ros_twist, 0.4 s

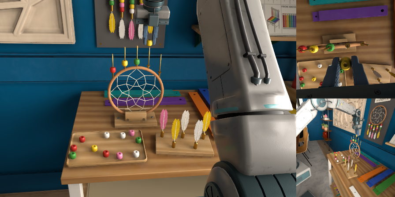R 678 -257 361, 23 -11 -97, -45 -89 0, 20. Base. Camera -22 242 590, 71 -52 -48, -56 -82 5

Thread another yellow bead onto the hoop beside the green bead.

twist: {linear: {x: 0.042, y: -0.033, z: -0.007}, angular: {x: 0.00, y: 0.00, z: 0.00}}
gripper: {position: 0.010}
cmd_vel: {linear: {x: 0.000, y: 0.000}, angular: {z: 0.000}}
